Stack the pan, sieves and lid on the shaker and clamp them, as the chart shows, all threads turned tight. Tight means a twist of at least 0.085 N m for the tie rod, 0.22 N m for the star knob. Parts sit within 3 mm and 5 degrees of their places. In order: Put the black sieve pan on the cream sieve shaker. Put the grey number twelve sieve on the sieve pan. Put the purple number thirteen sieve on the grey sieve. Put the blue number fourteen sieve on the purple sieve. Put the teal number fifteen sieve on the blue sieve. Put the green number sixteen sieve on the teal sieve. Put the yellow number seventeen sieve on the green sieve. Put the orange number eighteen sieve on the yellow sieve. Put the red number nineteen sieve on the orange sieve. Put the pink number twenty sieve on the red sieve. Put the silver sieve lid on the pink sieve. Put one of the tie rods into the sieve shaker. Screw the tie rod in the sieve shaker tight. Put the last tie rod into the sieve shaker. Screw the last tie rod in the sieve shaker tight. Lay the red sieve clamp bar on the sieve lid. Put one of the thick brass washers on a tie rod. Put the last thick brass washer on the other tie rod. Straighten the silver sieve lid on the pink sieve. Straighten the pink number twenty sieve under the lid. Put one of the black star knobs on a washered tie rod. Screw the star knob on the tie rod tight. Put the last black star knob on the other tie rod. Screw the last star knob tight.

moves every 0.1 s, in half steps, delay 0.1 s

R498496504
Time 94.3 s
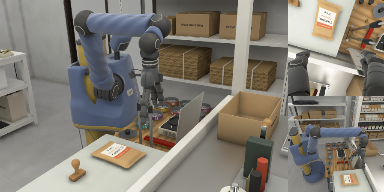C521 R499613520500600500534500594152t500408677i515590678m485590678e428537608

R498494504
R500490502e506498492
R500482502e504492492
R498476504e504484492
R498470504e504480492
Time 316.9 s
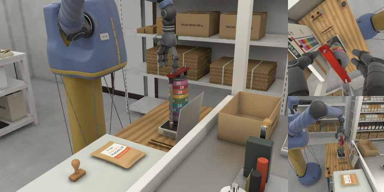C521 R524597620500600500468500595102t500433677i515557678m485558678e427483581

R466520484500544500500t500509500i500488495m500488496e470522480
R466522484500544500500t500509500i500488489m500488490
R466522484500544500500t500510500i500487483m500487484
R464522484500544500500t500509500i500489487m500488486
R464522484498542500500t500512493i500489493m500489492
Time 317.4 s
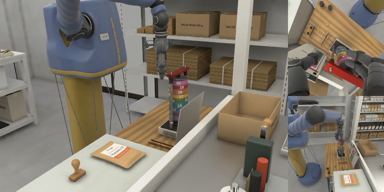C521 R515604615501600500510500599067t500447677i515536664m485537666e418490575

R464524484498542502500t500512488i500497498m500497497e472524482
R466524484500544502500t500512484i500496499m500496499e470524482
R466522486500544500500t500512488e466526482
R464524484500544500500t500509494e464530480
R464524484500544500500t500503501e464530482
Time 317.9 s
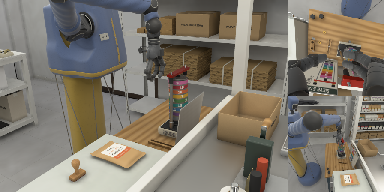C521 R505611610500600500549500587040t500466660i515529660m485529660e410496570

R466526484500544500500t500497504i500496499m500496499
R466534484498544500500t500499499i500499500m500499500
R468548484498542500500t500505497
R470562488500538500500t500505497e478544482
R474568488500532500500e484544484
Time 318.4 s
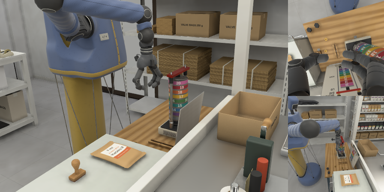C521 R496622605500600500580500560035t500469659i515527660m485527660e401505565

R476572490500530500500e486546484
R476572490498530500500
R476572490498530500500
R476572492500528498500
R476572490500528498500e484546488
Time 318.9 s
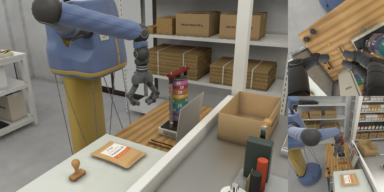C521 R490642601500600500594500534034t500471659i515527660m485527660e399516561

R474572490500530500500
R476570490498530500500
R478570490498530498500e476568486
R478572490500530498500e470576486
R474574490500530498500
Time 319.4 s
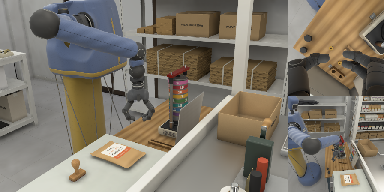C521 R484663597500600500600500506034t500471659i515527660m485527660e395530558

R476570490498528498500
R480566492498524500500e482560494
R486554496500518500500e482562496
R490538498500512500500
R494528498500508498500
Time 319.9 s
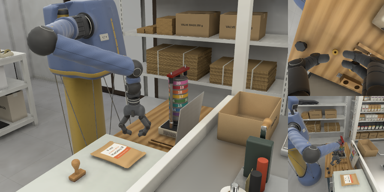C521 R478681595500600500599500484034t500471659i515527660m485527660e391546556

R496532502
R498528502
hold
hold
hold
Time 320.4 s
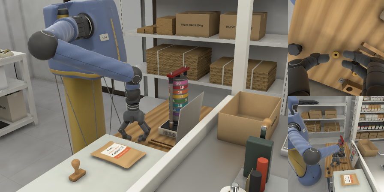C521 R478688594500600500598500481034t500471659i515527660m485527660e391551556

hold
R498508502
R498518500
R498520500
R498518500
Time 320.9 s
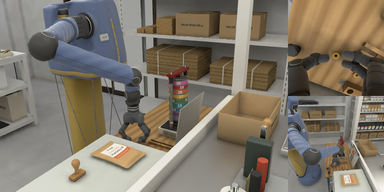C521 R478690594500600500598500481034t500471659i515527660m485527660e391552556

hold
hold
R500496504t500504500i500496500m500496500
Ri500495500m500495500
Rt500504500i500495500m500495500
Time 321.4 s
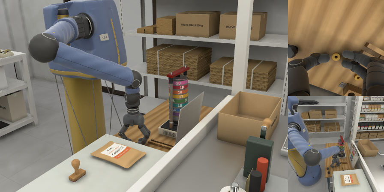C521 R478692594500600500598500481030t500473659i515525660m485525660e391553556

Rt500503500i500495500m500495500
Rt500503500i500495500m500495500
Rt500503500i500495500m500495500
Rt500504500i500495500m500495500
Rt500504500i500495500m500495500
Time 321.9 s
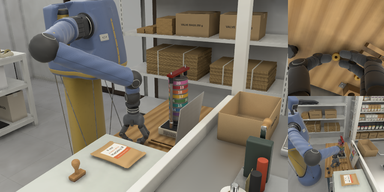C521 R478692594500600500598500481018t500478659i515518660m485518660e391553556

Rt500504500i500495500m500495500
Rt500504499i500495500m500495500
Rt500500499i500499500m500499500
Rt500502498i500499499m500499499
Rt500504497i500498498m500498498
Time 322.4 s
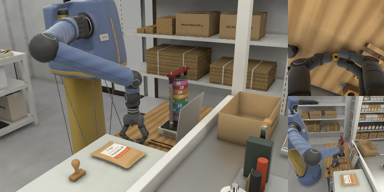C521 R478692594500600500598500481011t500480659i515514661m485514661e391553556

Rt500505497i500497498m500497498
hold
Rt500506498i500495498m500495498
hold
hold
hold
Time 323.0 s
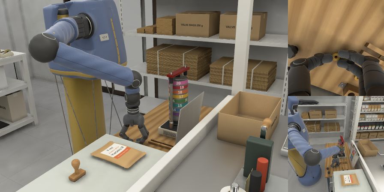C521 R478692594500600500598500481011t500481659i515514660m485514660e391553556

hold
R500490502
R500482502e500490500
R500478502
R500474504
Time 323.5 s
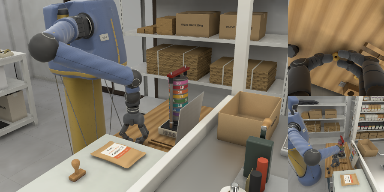C521 R478691594500600500598500481011t500481660i515514660m485514660e391552556

R500462506
R504448510
R512432522
R520418532e514460502
R526406540e524454504
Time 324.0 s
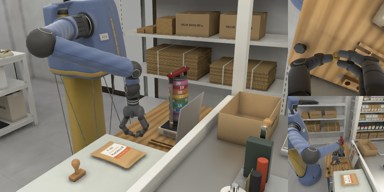C521 R479679596501600500598499481011t500481660i515514660m485514660e390547556

R530396544498502502500e528450504
R530392546e530448506
R534390546e534446508
R536392546e534442510
R538392544e538440514
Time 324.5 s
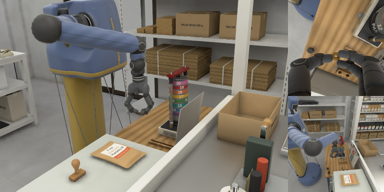C521 R487652607501600499598499481011t500481660i515514660m485513660e398533558

R538390542e536442516
R540390542e534444516
R544394544502502500500e536442520
R548398546e544438526
R562408550
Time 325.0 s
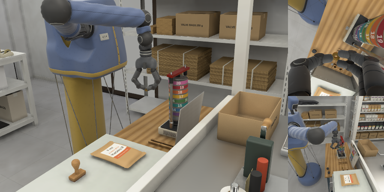C521 R497623618501600500598499480011t500481660i515514660m485513660e408515562

R574424554e576446536
R584438554500502502500e582416554
R590448552e578382576
R596458546e576396578
R600468540e578444562
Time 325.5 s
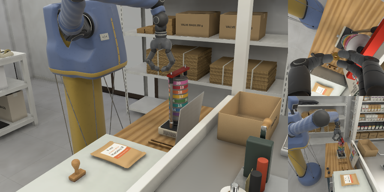C521 R518604632499600500598501479011t500481660i515514660m485513660e429492577

R598478532500502498500e576482546
R592484524e570498538
R572488518e554502526
R546492514e534504516
R522496508
